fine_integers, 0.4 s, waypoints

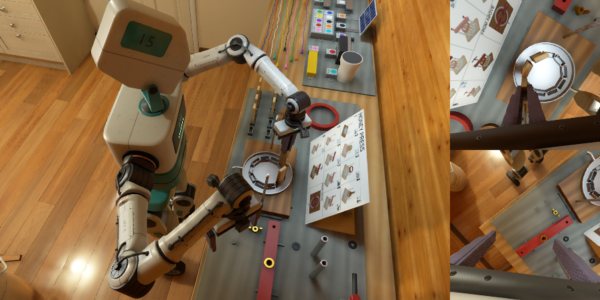R 360 -360 319, 0 0 -100, 79 61 0, 128. L 540 50 192, 0 0 -100, -88 -48 0, 11. Base. Camera 365 -685 1178, -5 58 -81, 100 9 0
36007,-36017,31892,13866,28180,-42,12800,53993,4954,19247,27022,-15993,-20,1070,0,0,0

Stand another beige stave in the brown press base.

36012,-36000,31894,13868,28181,-42,12800,54158,4929,17741,27092,-16034,-73,0,-1,1,1
